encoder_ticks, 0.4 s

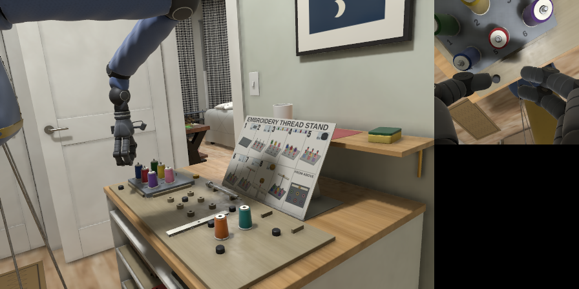R joints 94 7 -114 120 -68 -8 -43, 496 96 124, -1 -1 -100, -45 -89 1, 37, tips 0 -32 158, 15 28 160, -15 28 160. Torso joints 822. Camera 344 -1099 422, 40 89 -21, 90 -42 -8
3116,2125,750,3413,1276,1961,1564,37,0,-32,158,15,28,160,-15,28,160,822

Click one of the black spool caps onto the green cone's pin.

3108,2093,742,3410,1285,1946,1551,35,0,-29,159,15,27,160,-15,27,161,820
